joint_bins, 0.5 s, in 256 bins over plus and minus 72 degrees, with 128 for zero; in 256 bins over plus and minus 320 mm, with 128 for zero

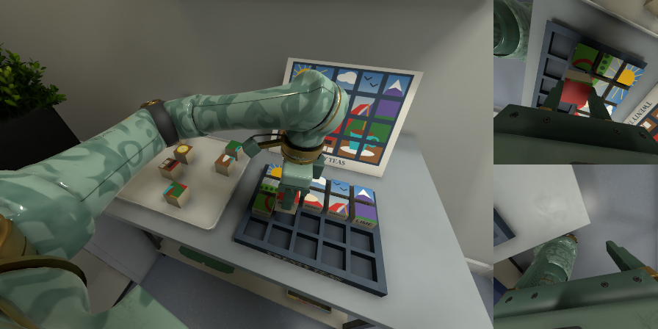R joints 84 77 -69 143 -130 116 -154, 350 -291 79, 0 0 -100, 0 -100 0, 110. L joints 91 27 -70 113 137 -138 -117, 452 87 109, -1 0 -100, 96 29 -1, 45. Torso joints 213. Base. Head 30 45. Camera 194 40 448, 61 35 -71, 50 -87 0

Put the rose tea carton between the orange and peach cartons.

128 128 128 128 128 128 128 255 124 125 128 125 124 127 117 94 128 128 128 128 128 128
